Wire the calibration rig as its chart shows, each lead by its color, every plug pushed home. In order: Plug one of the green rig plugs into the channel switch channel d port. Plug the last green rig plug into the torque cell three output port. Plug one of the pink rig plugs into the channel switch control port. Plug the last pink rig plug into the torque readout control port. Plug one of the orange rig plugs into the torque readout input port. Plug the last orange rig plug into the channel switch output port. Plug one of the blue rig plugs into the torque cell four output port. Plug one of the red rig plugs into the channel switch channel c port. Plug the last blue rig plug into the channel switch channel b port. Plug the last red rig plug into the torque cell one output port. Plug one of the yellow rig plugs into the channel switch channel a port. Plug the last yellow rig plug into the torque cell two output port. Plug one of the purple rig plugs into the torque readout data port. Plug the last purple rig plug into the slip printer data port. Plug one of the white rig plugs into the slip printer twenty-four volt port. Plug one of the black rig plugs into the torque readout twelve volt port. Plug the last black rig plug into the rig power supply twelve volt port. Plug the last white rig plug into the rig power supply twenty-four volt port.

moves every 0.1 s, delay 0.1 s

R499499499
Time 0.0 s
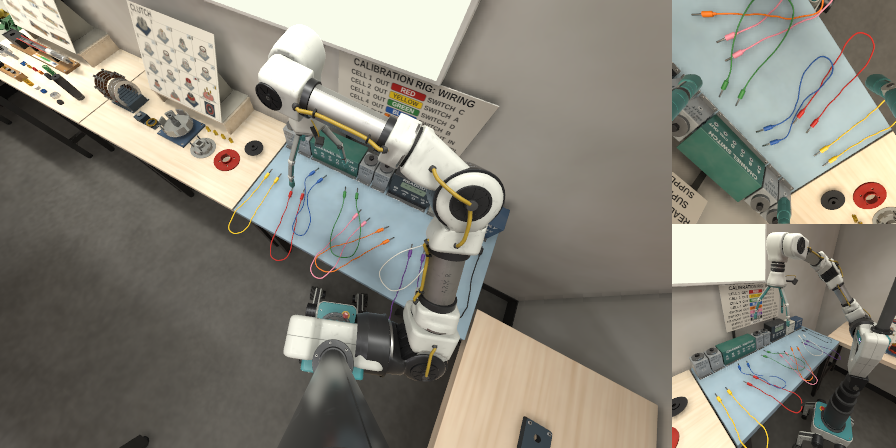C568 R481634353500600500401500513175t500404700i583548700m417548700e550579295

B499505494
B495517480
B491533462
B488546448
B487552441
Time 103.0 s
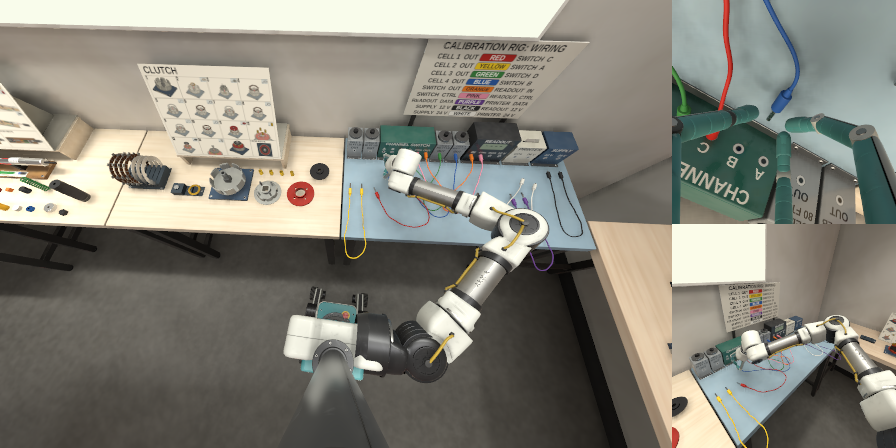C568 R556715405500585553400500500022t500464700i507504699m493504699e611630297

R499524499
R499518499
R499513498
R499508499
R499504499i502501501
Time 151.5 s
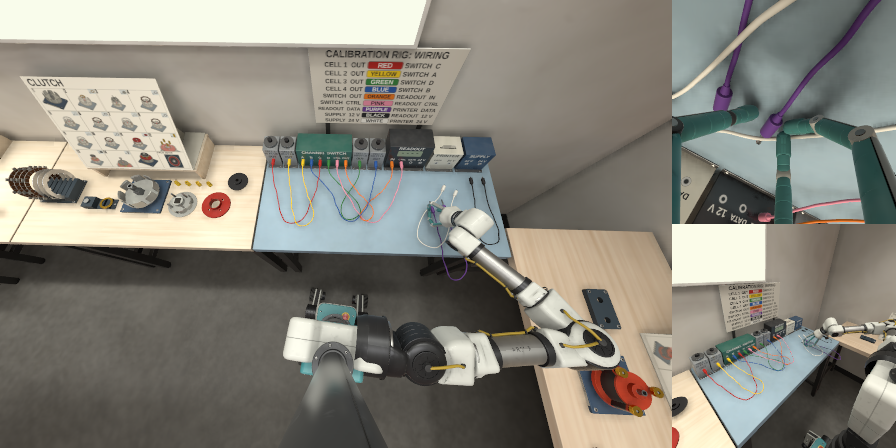C568 R601722354493585553401500486021t500464700i505503698m492504699e641647232

Ri515505505
Rt500499500i516505505
Rt500504501i503501501m500501500
Rt500510501
Rt500511500
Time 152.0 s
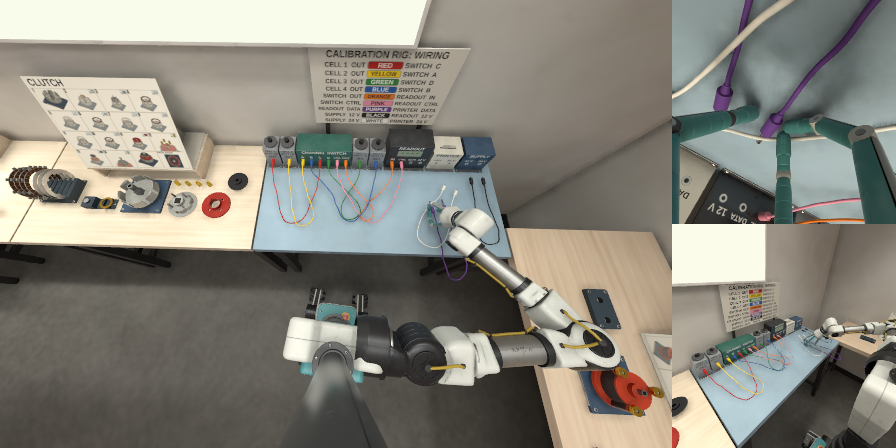C568 R601722354493585553401500486020t500466699i505503698m492504699e642647232

Rt500513500
Rt500513500
Rt500512500
Rt500507497i493494497m510494496
Rt500521491i475484488m528483486
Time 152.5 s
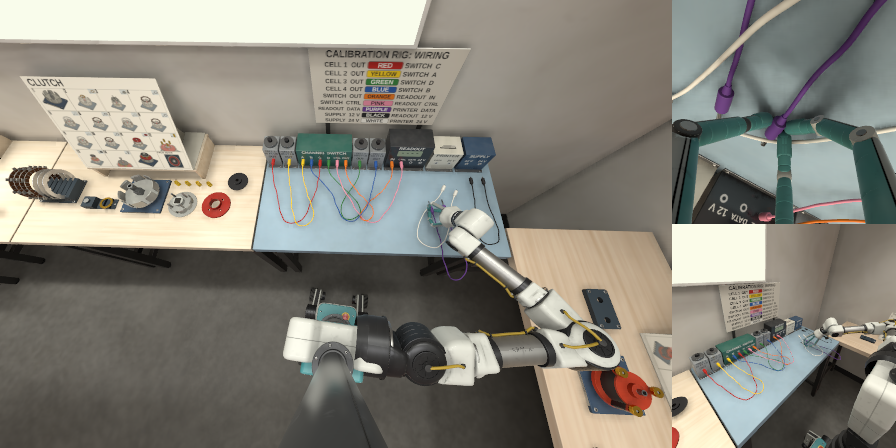C568 R601722354493585553401501486011t500481701i505505698m492505700e641647232

Rt500532485i462476477m540476475
Rt500535485i460475474m542475473
R499499497t500535485i460475474
R499495492i460474473m543475472
R500492485
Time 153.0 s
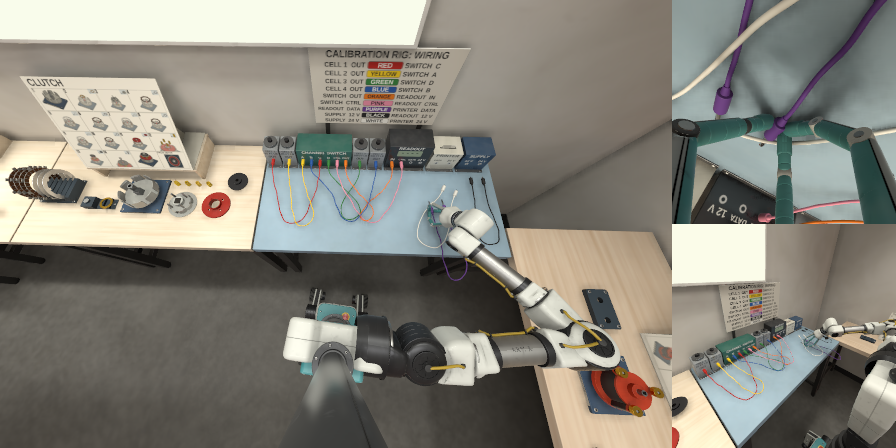C568 R601722353493585553401501486006t500483698i502504698m495503698e641647231

R501488478500501499500t500531487i464476477m540477475
R502482476500502498500t500524491i472481484m531481483
R501473480500502498500
R498465492500502498500
R493461506500502498500
